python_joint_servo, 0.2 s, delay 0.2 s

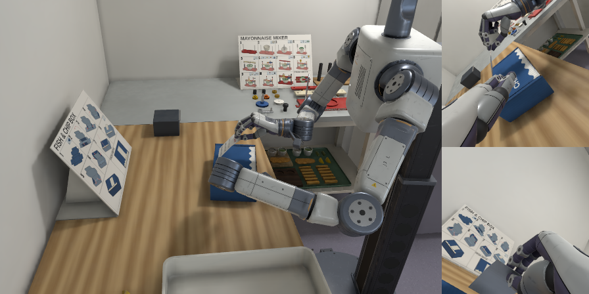R joints 21 20 -70 118 -61 -76 76, 495 -6 171, 82 0 -57, 57 0 82, 0, tips 15 40 123, 24 51 124, 5 51 125, -10 43 56, -22 42 51. L joints 31 42 -25 87 93 -86 -71, 510 234 95, 0 -17 -99, 0 99 -17, 30, tips 55 -104 74, 26 -143 97, 4 -154 102, -18 -145 97, -40 -123 85. Torso joints 786. Base. Camera 502 1120 797, 4 -86 -51, -100 -5 1
right.servo_j([0.359, 0.354, -1.218, 2.058, -1.072, -1.320, 1.319])
right.gripper.move(0.000)
right.move_thumb(0.015, 0.040, 0.123)
right.move_index(0.024, 0.051, 0.124)
right.move_middle(0.005, 0.051, 0.125)
right.move_ring(-0.010, 0.043, 0.056)
right.move_little(-0.022, 0.042, 0.051)
left.servo_j([0.534, 0.732, -0.435, 1.520, 1.625, -1.494, -1.238])
left.gripper.move(0.030)
left.move_thumb(0.055, -0.104, 0.074)
left.move_index(0.026, -0.143, 0.097)
left.move_middle(0.004, -0.154, 0.102)
left.move_ring(-0.018, -0.145, 0.097)
left.move_little(-0.040, -0.123, 0.085)
torso.move(0.786)
base.move(0.000, 0.000, 0.000)

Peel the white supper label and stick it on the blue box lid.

right.servo_j([0.308, 0.362, -1.246, 1.987, -1.156, -1.299, 1.418])
right.move_thumb(0.016, 0.051, 0.119)
right.move_index(0.022, 0.044, 0.122)
right.move_middle(0.005, 0.044, 0.121)
right.move_ring(-0.011, 0.043, 0.056)
left.servo_j([0.533, 0.616, -0.493, 1.530, 1.557, -1.414, -1.183])
left.move_thumb(0.056, -0.103, 0.075)
left.move_ring(-0.018, -0.144, 0.098)
